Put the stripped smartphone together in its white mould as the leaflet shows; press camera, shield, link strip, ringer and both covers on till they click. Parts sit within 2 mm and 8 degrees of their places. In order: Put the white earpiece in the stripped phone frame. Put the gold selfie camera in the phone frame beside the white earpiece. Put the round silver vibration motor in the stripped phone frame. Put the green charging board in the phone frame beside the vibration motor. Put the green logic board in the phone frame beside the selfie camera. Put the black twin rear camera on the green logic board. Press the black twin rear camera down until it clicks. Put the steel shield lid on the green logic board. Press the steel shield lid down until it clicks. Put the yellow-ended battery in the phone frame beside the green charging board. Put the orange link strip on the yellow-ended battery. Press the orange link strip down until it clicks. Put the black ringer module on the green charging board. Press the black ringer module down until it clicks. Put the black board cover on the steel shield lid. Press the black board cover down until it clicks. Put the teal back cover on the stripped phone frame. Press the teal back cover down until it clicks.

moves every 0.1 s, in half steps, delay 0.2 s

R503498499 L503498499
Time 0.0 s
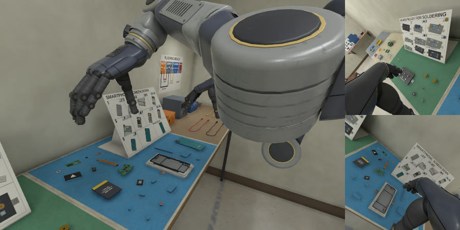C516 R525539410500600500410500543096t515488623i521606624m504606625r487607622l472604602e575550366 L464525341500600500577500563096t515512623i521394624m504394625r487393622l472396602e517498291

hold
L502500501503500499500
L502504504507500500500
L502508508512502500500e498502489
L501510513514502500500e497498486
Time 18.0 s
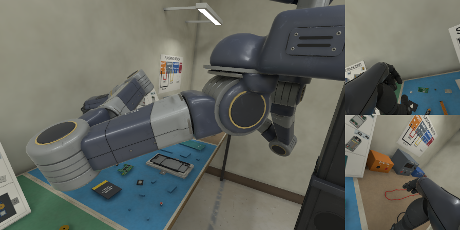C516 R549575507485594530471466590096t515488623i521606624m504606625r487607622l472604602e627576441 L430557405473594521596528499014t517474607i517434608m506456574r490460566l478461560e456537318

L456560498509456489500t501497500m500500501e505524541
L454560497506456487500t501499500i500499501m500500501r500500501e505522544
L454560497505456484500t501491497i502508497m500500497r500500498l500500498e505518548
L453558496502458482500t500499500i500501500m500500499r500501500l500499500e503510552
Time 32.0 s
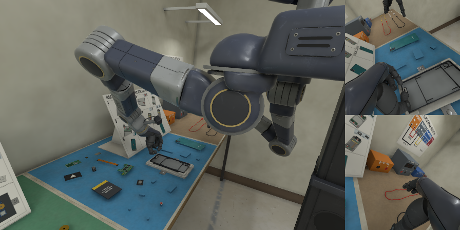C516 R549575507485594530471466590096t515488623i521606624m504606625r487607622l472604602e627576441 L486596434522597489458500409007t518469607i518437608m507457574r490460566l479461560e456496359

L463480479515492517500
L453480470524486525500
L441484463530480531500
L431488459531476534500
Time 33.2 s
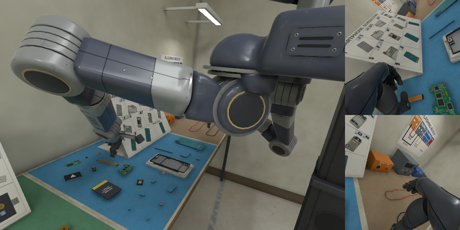C516 R549575507485594530471466590096t515488623i521606624m504606625r487607622l472604602e627576441 L441591420479595522500523403007t518469607i518437608m507457574r490460566l479461560e453499323

L407520527482476477500e505502605
L423524524484482480500e502532582
L447524516489490488500e498546551
L467520510493496496500e497544527
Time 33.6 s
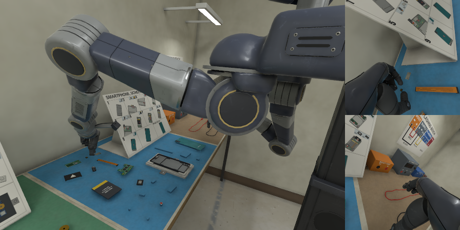C516 R549575507485594530471466590096t515488623i521606624m504606625r487607622l472604602e627576441 L418596424494600506524508403007t518469607i518437608m507457574r490460566l479461560e453495344

L485510502
L497502498
hold
hold
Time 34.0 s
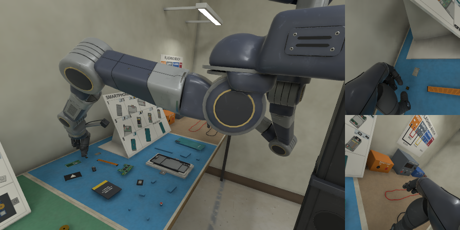C516 R549575507485594530471466590096t515488623i521606624m504606625r487607622l472604602e627576440 L410600427500600500529500404007t518469607i518437608m507457574r490460566l479461560e453503351

L502484497502502501500
L505470492503506502500e496492473
L512462481505520508500e490500449
L516464475505534510500e491510435
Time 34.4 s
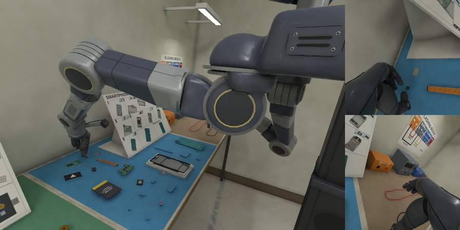C516 R549575507485594530471466590096t515488623i521606624m504606625r487607622l472604602e627576440 L410599427500600501528501404007t518469607i518437608m507457574r490460566l479461560e453503350

L517470470505546510500
L518482469502554508500
L518492469498558503500
L518498469494556498500
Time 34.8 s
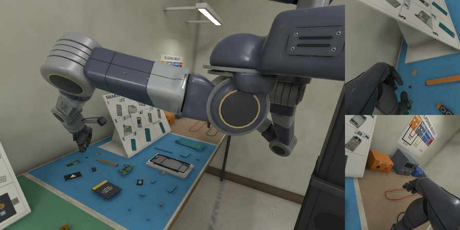C516 R549575507485594530471466590096t515488623i521606624m504606625r487607622l472604602e627576440 L413591422493600505505505400007t518469607i518437608m507457574r490460566l479461560e451503337

L515504472492550495500
L515508476491544492500
L513514480493530493500
L509516486494516494500
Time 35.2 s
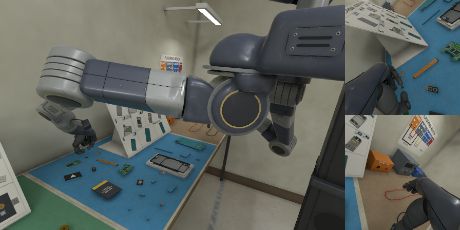C516 R549575507485594530471466590096t515488623i521606624m504606625r487607622l472604602e627576441 L416591415495600504464502407007t518469607i518437608m507457574r490460566l479461560e450510336

L505510492
hold
L502498497500500500500
hold
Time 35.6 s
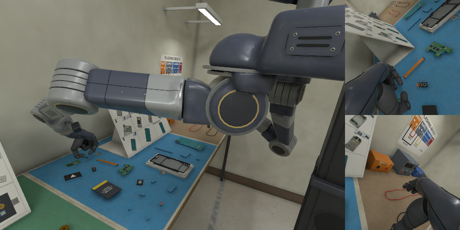C516 R549575507485594530471466590096t515488623i521606624m504606625r487607622l472604602e627576441 L418594412500600500450500414007t518469607i518437608m507457574r490460566l479461560e450514340

hold
B508496500
B521491500
B532486500
L497504512498500499500 B536484500
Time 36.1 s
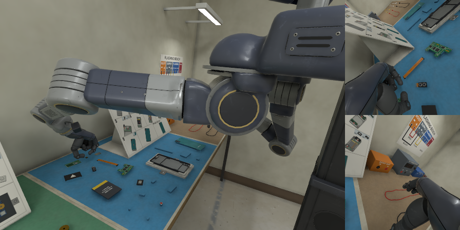C516 R549575508484594531471466589096t515488623i521606624m504606625r487607622l472604602e627576442 L418594413500600501450500414007t518469607i518437608m507457574r490460566l479461560e450514341

B532486500
L504496498 B521491500
hold
hold
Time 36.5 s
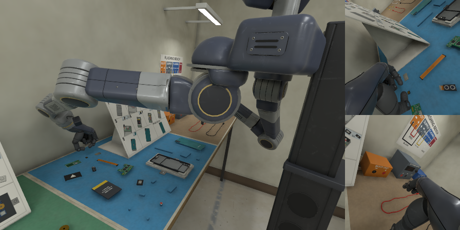C516 R541576524485594530471467590096t515488623i521606624m504606625r487607622l472604602e620576456 L411595429500600500450500414007t518469607i518437608m507457574r490460566l479461560e444514356

L505496489
hold
hold
hold
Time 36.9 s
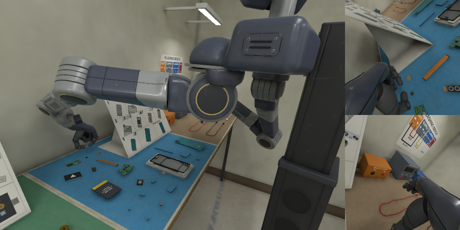C516 R542575523484594531471466589096t515488623i521606624m504606625r487607622l472604602e620576457 L411593428500600501450500413007t518469607i518437608m507457574r490460566l479461560e443513356

hold
hold
hold
hold
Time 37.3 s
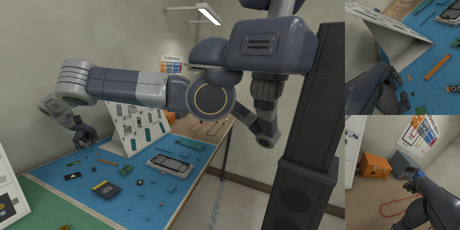C516 R541576525485594530471467590096t515488623i521606624m504606625r487607622l472604602e620576458 L410594430500600500450500414007t518469607i518437608m507457574r490460566l479461560e443514357

L499510494
L498522489
L497526486
L498526489
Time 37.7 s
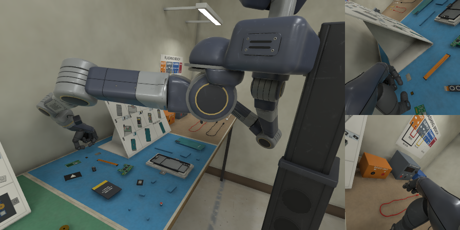C516 R541575524485594530471466590096t515488623i521606624m504606625r487607622l472604602e620576458 L410595429500600500450500414007t518469607i518437608m507457574r490460566l479461560e443514357

L502516494
hold
hold
hold
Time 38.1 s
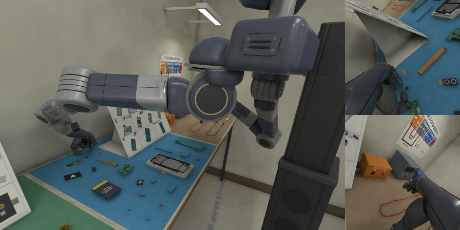C516 R541575524485594530471466590096t515488623i521606624m504606625r487607622l472604602e620576458 L410600427500600500450500414007t518469607i518437608m507457574r490460566l479461560e443518357

L505516508498504499500
L508534514498508499500
L507532511
L502520504
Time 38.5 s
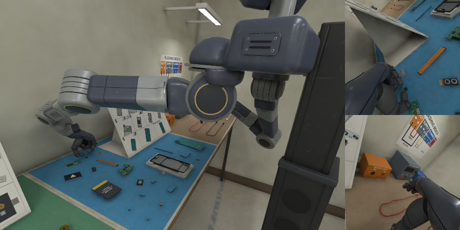C516 R541575524485594530471466590096t515488623i521606624m504606625r487607622l472604602e620576458 L410603428501600500448500415007t518469607i518437608m507457574r490460566l479461560e443519359

hold
hold
Lt499500500
hold
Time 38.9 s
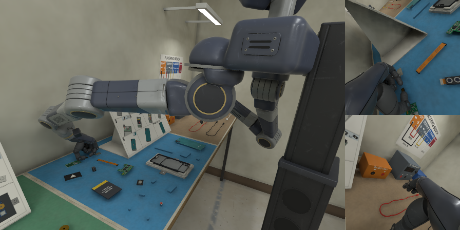C516 R541575524485594530471466590096t515488623i521606624m504606625r487607622l472604602e620576458 L411607430501600500447500415007t518469607i518438608m507457574r490460566l479461560e444524363

Lt499496500i500504500
Lt500495500i500505500
hold
Li500505501
Lt500498500i500504501
Li500505500
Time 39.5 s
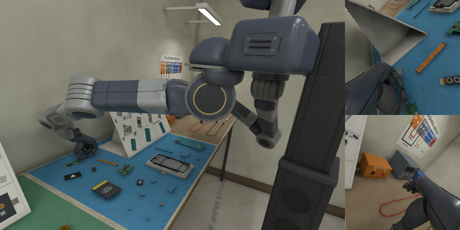C516 R541575524485594530471466590096t515488623i521606624m504606625r487607622l472604602e620576458 L411607430501600499447500415001t517465607i518442607m507457574r490460566l479461560e444524363

Lt500498500i501505500
Lt500501499i500502499
Lt501498498i501503498m500500498r500500498l500499498
Lt501497497m500500497r500500497l501500497
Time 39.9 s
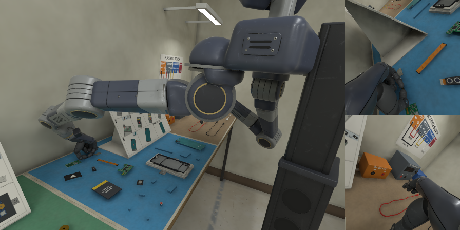C516 R541575524485594530471466590096t515488623i521606624m504606625r487607622l472604602e620576458 L411606430501600500447500415000t517464607i519445608m507457574r490460566l479461560e444524363

Lt501495498i501504498m500500497l501500497
L501496498m500500497r500500497l501499497
L501492498t500496498m500500497r500500497l500500498
L501482498m500500497l500500498
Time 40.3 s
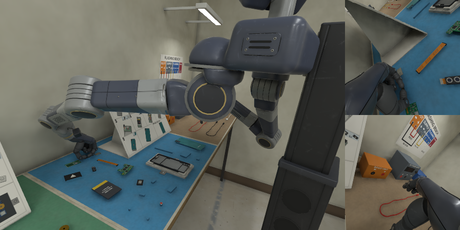C516 R541575524485594530471466590096t515488623i521606624m504606625r487607622l472604602e620576458 L410607430501600499447500415000t518464606i519446608m507457572r491460564l479461557e444524363

L503478499m500500497r500500497l500500498
L504484498
Lm500500497l500499498
Lr499499498
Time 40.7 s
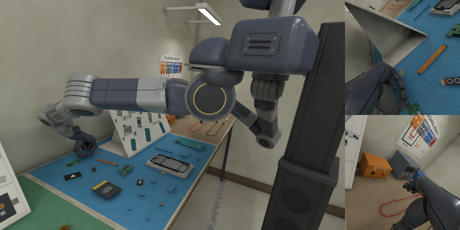C516 R541575524485594530471466590096t515488623i521606624m504606625r487607622l472604602e620576458 L410604430500600499447500415000t518464606i519446608m507456568r491460560l479461554e444521362

hold
hold
Lm500499499r500498499l500499500
hold
Le503520492
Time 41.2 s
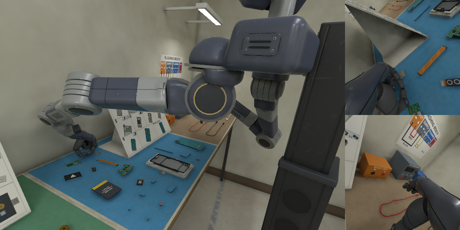C516 R541575524485594530471466590096t515488623i521606624m504606625r487607622l472604602e620576458 L411603429500600499447500415000t518464606i519446608m507456565r490459558l479460552e444521361

Le503530488
L501498498e504532490
Le506532494
Le508534495
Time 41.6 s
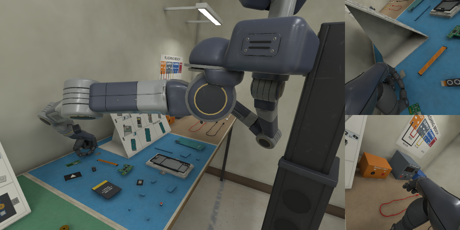C516 R541575524485594530471466590096t515488623i521606624m504606625r487607622l472604602e620576458 L411603429500600499447500415000t518464606i519446608m507455564r490457557l478459552e444524359

Le507530497
Le508532498
Le511536502
Le511532505
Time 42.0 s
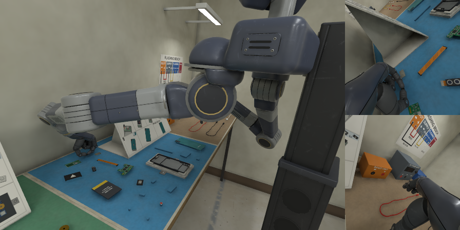C516 R541576524485594530471466590096t515488623i521606624m504606625r487607622l472604602e620576458 L410603429500600499447500415000t518464606i519446608m507455564r490457557l478459552e445531357

Le512532507
Le511530509
Le512528510
Le513528513
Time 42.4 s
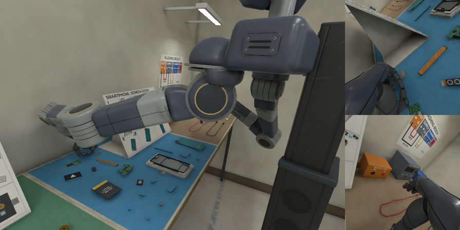C516 R541575524485594530471466590096t515488623i521606624m504606625r487607622l472604602e620576458 L410603429501600500447500415000t518464606i519446608m507455564r490457557l478459552e447538357

Le514526516
Le515526517
L503496499e515522514
L511488498501500503500e509520496
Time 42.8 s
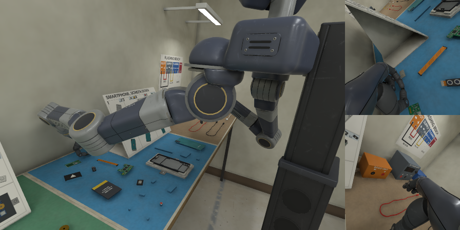C516 R541575524485594530471466590096t515488623i521606624m504606625r487607622l472604602e620576458 L410603429501600500447500415000t518464606i519446608m507455564r490457557l478459552e450545359

L519476493503500507500
L535468482506500509500
L550466473510498514500
L565468465513498517500
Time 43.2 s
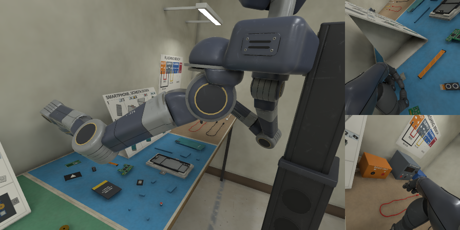C516 R541575525485594530471466590096t515488623i521606624m504606625r487607622l472604602e620576458 L413600429497600501447500415000t518464606i519446608m507455564r490457557l478459552e452550357

L577472461516498520500
L587476460517498518500
L599482463516498515500
L608486471515498510500e603570468
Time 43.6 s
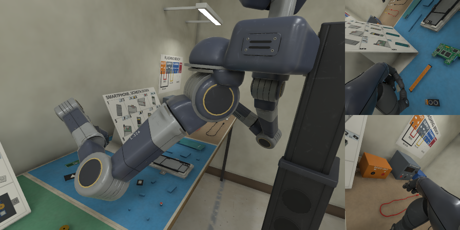C516 R541575524485594530471466590096t515488623i521606624m504606625r487607622l472604602e620576458 L427593421483598512449501414000t518464606i519446608m507455564r490457557l478459552e462563339

L613490486511498502500e596560490
L612496502504498493500
L608504524498496485500
L601510538491496477500
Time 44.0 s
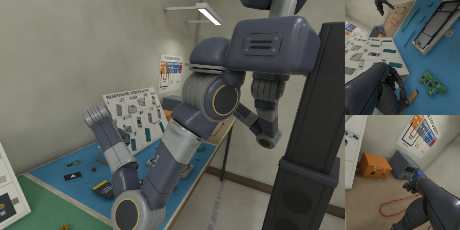C516 R541575524485594530471466590096t515488623i521606624m504606625r487607622l472604602e620576458 L451590417477595521451507413000t518464606i519446608m507455564r490457557l478459552e484577331

L597516549483498478500
L589522554480498480500e477500540
L575526550480498483500e475498543
L560528540482498487500
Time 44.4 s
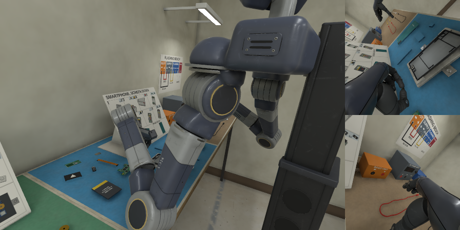C516 R541575525485594530471466590096t515488623i521606624m504606625r487607622l472604602e620576458 L473593426491599512454506411000t518464606i519446608m507455564r490457557l478459552e490582336

L542528524488498493500
L525522509
L511510502
L503502499500500500500
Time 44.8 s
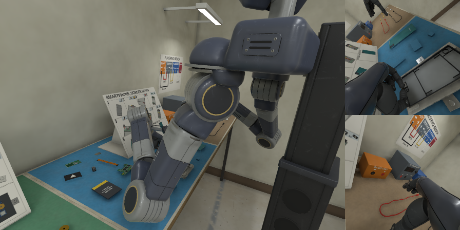C516 R541576525485594530471466590096t515488623i521606624m504606625r487607622l472604602e620576458 L485600433499600500456499410000t518464606i519446608m507455564r490457557l478459552e486581344

hold
hold
hold
L499502497
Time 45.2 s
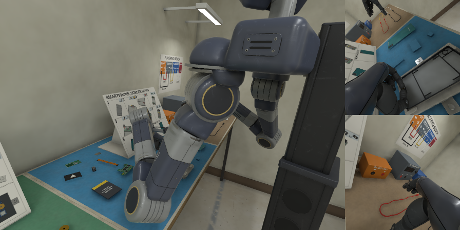C516 R541575525485594530471466590096t515488623i521606624m504606625r487607622l472604602e620576458 L485601433499600499456499410000t518464606i519446608m507455564r490457557l478459552e487582344

L498506496
L497506498
L497504498
L499504497
L501504498
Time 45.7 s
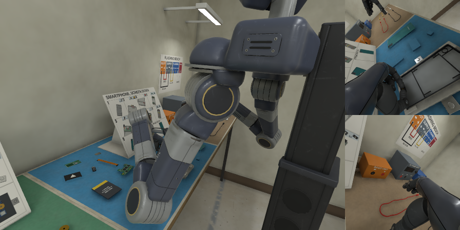C516 R541575524485594530471466590096t515488623i521606624m504606625r487607622l472604602e620576458 L485602433499600499456499410000t518464606i519446608m507455564r490457557l478459552e487582344

hold
hold
hold
Lt500498499i500502499
